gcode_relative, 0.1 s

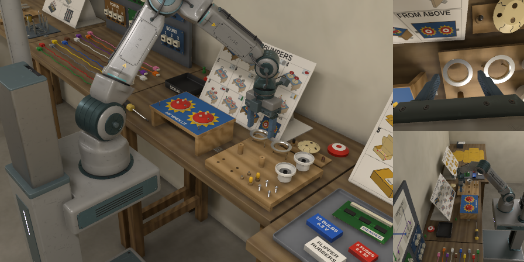R 503 -222 60, 0 0 -100, -1 -100 0, 76. Base. Camera -474 -1010 821, 56 63 -53, 75 -66 1

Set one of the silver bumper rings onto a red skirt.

G91 G1 X0.2 Y0.2 Z-4.0 A0.0 B0.5 C0.0 S76.5
